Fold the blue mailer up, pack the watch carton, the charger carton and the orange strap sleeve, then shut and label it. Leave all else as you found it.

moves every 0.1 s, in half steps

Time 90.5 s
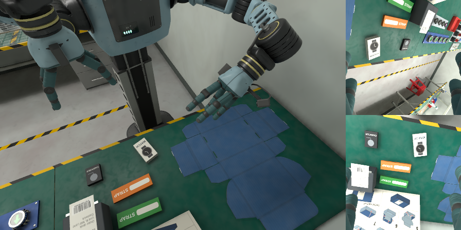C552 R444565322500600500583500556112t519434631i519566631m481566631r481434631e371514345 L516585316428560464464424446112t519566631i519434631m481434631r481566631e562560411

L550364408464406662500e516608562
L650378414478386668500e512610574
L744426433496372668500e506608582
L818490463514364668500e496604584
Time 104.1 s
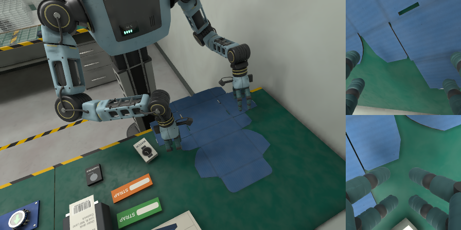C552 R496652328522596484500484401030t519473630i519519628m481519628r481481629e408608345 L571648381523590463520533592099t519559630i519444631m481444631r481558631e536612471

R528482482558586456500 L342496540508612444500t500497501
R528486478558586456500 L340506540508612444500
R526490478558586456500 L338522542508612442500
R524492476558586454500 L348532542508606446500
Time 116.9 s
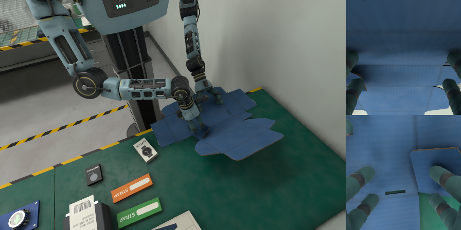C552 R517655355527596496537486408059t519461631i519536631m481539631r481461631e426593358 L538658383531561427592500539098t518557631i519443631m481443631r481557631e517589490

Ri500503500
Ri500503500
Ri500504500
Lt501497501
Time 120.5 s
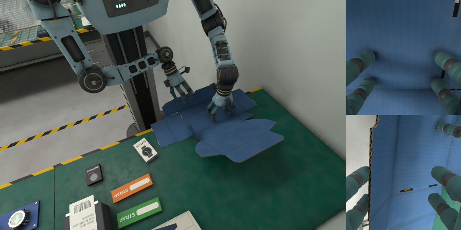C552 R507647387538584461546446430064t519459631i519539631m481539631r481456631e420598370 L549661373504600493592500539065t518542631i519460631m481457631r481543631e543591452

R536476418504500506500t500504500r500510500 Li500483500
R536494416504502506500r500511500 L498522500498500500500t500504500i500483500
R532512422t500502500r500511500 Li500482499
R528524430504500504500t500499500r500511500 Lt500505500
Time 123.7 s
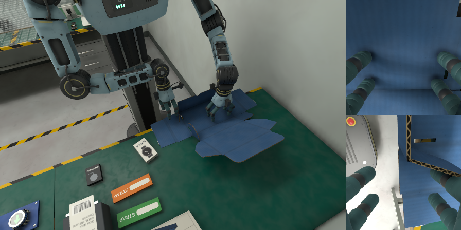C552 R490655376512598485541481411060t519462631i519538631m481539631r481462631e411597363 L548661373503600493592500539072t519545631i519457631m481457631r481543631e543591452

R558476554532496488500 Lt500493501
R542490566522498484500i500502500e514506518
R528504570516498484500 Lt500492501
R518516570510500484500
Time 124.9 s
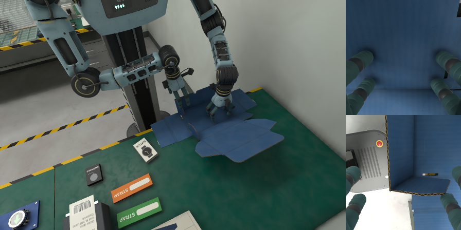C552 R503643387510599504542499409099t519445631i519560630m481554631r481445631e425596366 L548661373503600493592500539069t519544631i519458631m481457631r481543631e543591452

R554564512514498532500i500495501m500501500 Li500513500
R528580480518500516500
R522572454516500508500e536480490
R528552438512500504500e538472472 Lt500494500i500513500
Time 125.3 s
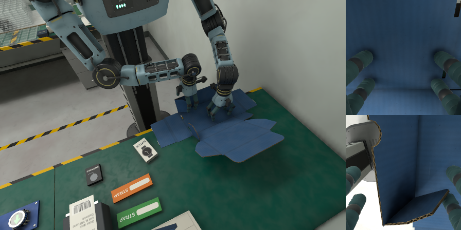C552 R509652388494599511542512410095t519445631i519556631m481555631r481445631e438593370 L549661373503600493592500539067t519542631i519458631m481457631r481543631e543591452

R528538440508500502500e536470466 Lt500494500
R522538454
R512538472 Li500511500
Rr500501500 Lt500495500
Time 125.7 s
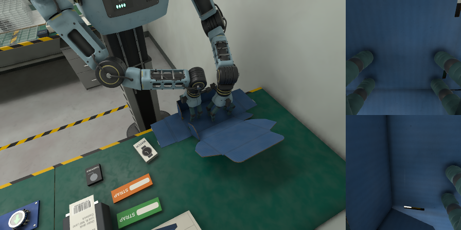C552 R514659380493599515542517411093t519445631i519554631m481555631r481444631e444588366 L549661373503600493592500539068t519542631i519458631m481457631r481543631e543591452

Li500511500
Ri500503500 Li500510500
Li500509500
R500518496i500504499 Lt501494501
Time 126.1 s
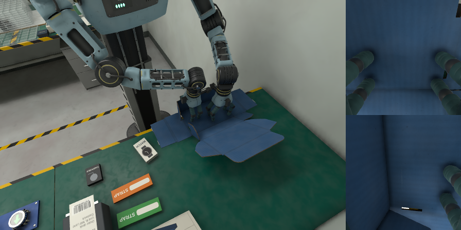C552 R514659379494599513542515410093t519444631i519552631m481553631r481444631e443589366 L548661373503600492592500539068t518543631i519459631m481457631r481543631e543591452

Ri500505499m500503499r500502500 L502520502t501496501i500506501m500498500r500503500
Rt499502500 L502504502t501497501i500505501
Ri500506499 L506482504500498500500t500493500i500507500m500505500r500496499
Rm500504500r500502501 L532456508500486500500t500491499i500515499m500514499r500487499
Rt500502501i500507499 L564430510498470502500t500483498i500526495m500529496r500471496
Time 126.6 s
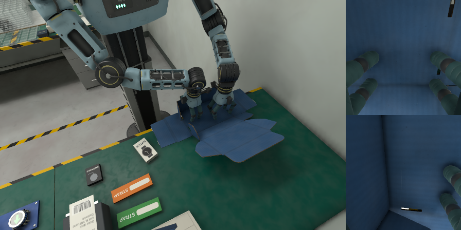C552 R514659379494599513542515410092t518445630i519552631m481553631r481444630e443589366 L551657374504600492590500543052t519536631i519468631m481463631r481538631e544591453

Ri500508499m500505500 L590420518500440504500t500501500i500496500m500501500r500498500
Ri500508499 L602422522502414506500
Ri500508499m500505500r500503501 L604430520504394508500t500509501
Rt501502501i500508499 L604438512504386508500
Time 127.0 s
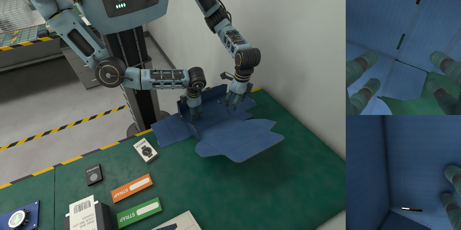C552 R514659379494599513542515410094t518445631i519554631m481554631r481445631e443589366 L567644378503600494561503579058t519538631i519463631m481463631r481537631e548588455

Ri500508499 L600450500504382508500
Rm500505499r500502501 L598464490504382508500m500499500
Ri500501500m500506499 L590492478504382508500
Ri500496500 L580522470504384508500
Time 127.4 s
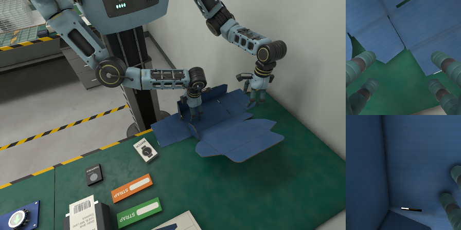C552 R514659379493599513542515410100t519445631i519561630m481553631r481445631e443589366 L582639376500600498499502600061t519538631i519462631m481461631r481538631e549587447

Ri500495501 L556564468504402506500
Ri500494501m500508499 L532596470504424504500
Ri500495501 L508604478502454500500
Ri500494501m500509499 L494594486
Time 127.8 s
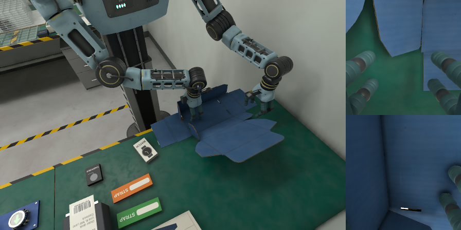C552 R514659379494599513542514410096t519445631i519557631m481552631r481445631e443589366 L587653372497600500459499591061t519538631i519461631m481461631r481538631e547586435

L484564498
Rt499501500i500495501m500510499 L480532508
Ri500495501m500511499 L480498520
L484472528
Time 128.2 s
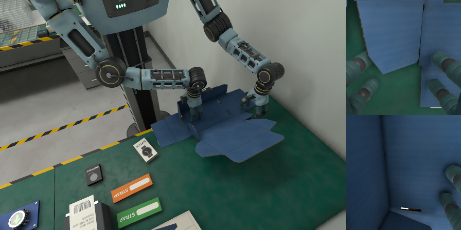C552 R514659379494599513542514410093t518446631i519554631m481553632r481446631e443589366 L585657374499600499458500591061t519538631i519461631m481461631r481538631e544588436

Rm500512498r500501500 L484466534
L482472540
Rm500512497 L474482556496500498500
Ri500498500m500513497 L462490574492500496500i500501500
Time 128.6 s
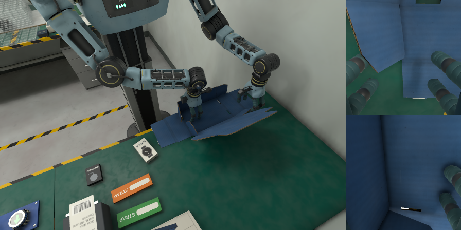C552 R514659379494599512541514410092t518446631i519553631m481553632r481446631e443589367 L581653381500600498457502590062t519538631i519460631m481461631r481538631e543591445

Rt501500500i500499500r500499500 L446496582486500494500
Rm500514497 L430498578484500494500i500502500e442520622
L420498550484502498500
Ri500499501m500514497 L418496516486502504500i500503500
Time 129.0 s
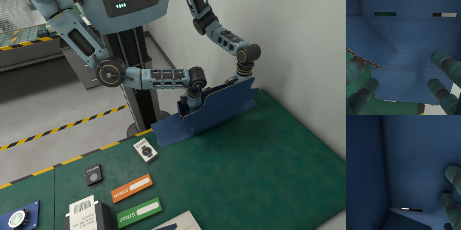C552 R514659379494599512541514410093t519445631i519554631m481554631r481445631e443589366 L570652392503599488457512590062t519538631i519460631m481461631r481538631e535594464

Ri500499501m500514497 L428492476488502512500
Rt500499500i500499501 L440492446488502520500i500503500
L456498426490502522500
Rm500503499 L470508418490502522500i500502500
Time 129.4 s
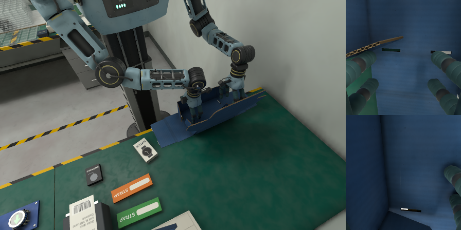C552 R514659379495599513542514410093t519444631i519553631m481566629r481444631e443589366 L561651384494598482457514589060t519538631i519462631m481461631r481538631e531596464

Ri500501501m500493502r500501500 L482520420490502520500
Rt499501500i500502501m500490502 L490526430492502518500
Rm500491502 L500502468494502512500i500499500
Ri500503500m500494501 L510468512
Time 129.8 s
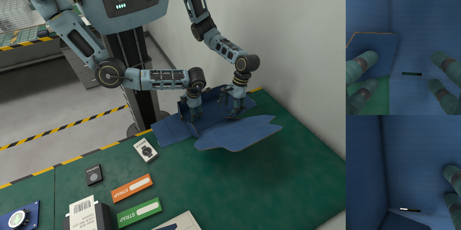C552 R514659379495599513542514410092t518444631i519552631m481559631r481445631e443589366 L559653375485596478457513589058t519538631i519464631m481461631r481538631e532597454

Rt500501500i500504500m500495501r500501500 L524438548i500498500
Ri500505500m500495501 L530430572498500500500i500498500
Rm500494501 L524442598496498492500i500498500
Ri500506500m500494501 L508460624492498484500
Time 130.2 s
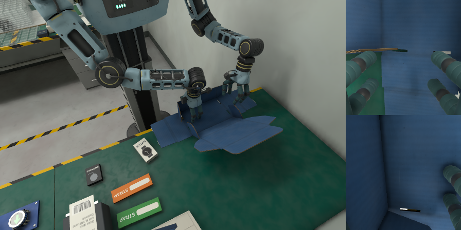C552 R514659379495599513542514410091t518445631i519552631m481557631r481445631e443589366 L563643387487596476456516588060t519538631i519462631m481461631r481538631e533595463

Rm500494501 L494478644490496476500
Ri500507500m500494501 L486488654490496472500e410456662
Ri500508500 L482504656490496470500e388440652
L478524650490496470500e374428634
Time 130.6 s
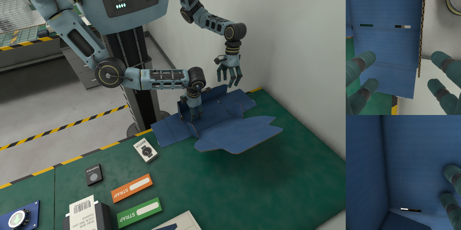C552 R514659379495599513542514410093t518445631i519554632m481554631r481445631e443589366 L561641411502595469457529586061t519538631i519462631m481461631r481538631e521589488

Rr500501501 L484562630490496470500e378434600
Ri500507499 L494596602490496470500
Ri500507499 L506602552492498478500
Rm500499501 L514588506
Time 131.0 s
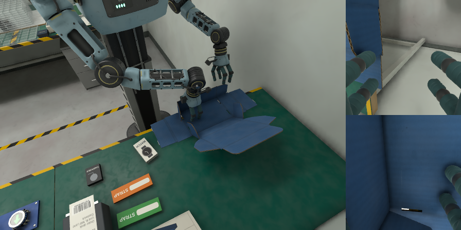C552 R514659379495599512542513410094t518445631i519555632m481553631r481445631e443589366 L560654426515592463461540583061t519538631i519462631m481461631r481538631e504581500

L522552464504500496500
Rt501500501i500507498m500500501r500501500 L526520440512498502500
Rm500501500 L518494424520500508500
L504482414526500512500
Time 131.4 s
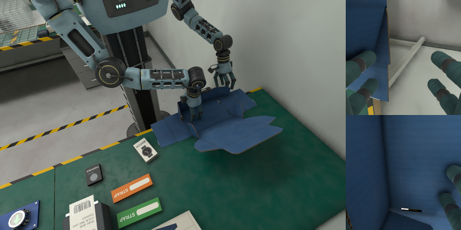C552 R514659379494599512542513410097t519445632i519558631m481552631r481446631e443589366 L563658417514594469460534585060t519538631i519462631m481461631r481538631e508588493

Ri500506499m500502500 L484476416532502522500
Rt499500499i500499500m500503500r500499499 L464472424534502530500
Ri500497501m500504501r500499500 L446474444528502534500i500498500
Ri500495501m500505501 L434480462520504534500
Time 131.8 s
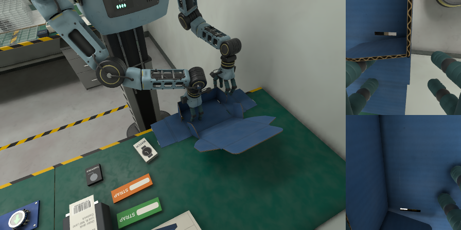C552 R514660379494599512542513410099t518445631i519560630m481551631r481445631e443589366 L557654406499599485457514589060t519538631i519462631m481461631r481538631e517595480

Ri500495501m500506500 L430492484508502530500e490512474
Ri500495501m500508500 L432500498500502526500
Ri500495501 L438504512494502522500i500499500
Ri500495501m500509500 L448506518494502518500
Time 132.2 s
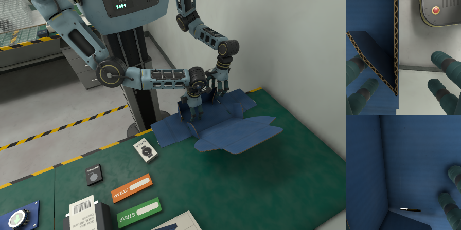C552 R514659379494599512542513410096t518445631i519557631m481551632r481444631e443589366 L546654406485598485457507590062t519538631i519460631m481461631r481538631e515596478

Rt501500501i500495501m500510499r500501500 L480488510
Rm500510499 L518464494498500508500i500501500
Rm500510499 L550442488i500502500
Rm500506499 L564434486500504502500t500495500i500501500m500505500r500495500
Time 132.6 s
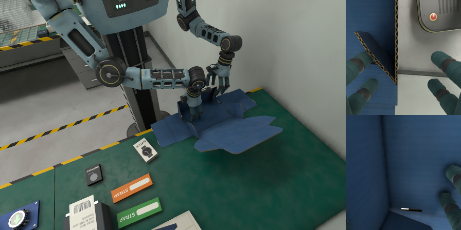C552 R514659379494599512542513410095t519444631i519555631m481552632r481445631e443589367 L548648406481597484457507590063t519538631i519459631m481461631r481538631e516595479

R498516494t500506501i500489502m500493501r500510502 L560446472500532494500t500488500i500499500m500512500r500488500
R498516492m500492501 L548462452498566488500t500488500i500499500m500512500r500488500
R500516492i500491501 L536476434498592484500t500489500m500512500r500488500
R498518492t499504500i500491501m500493500r500506500 L532482428498604482500t500495499i500512500m500507499r500493499
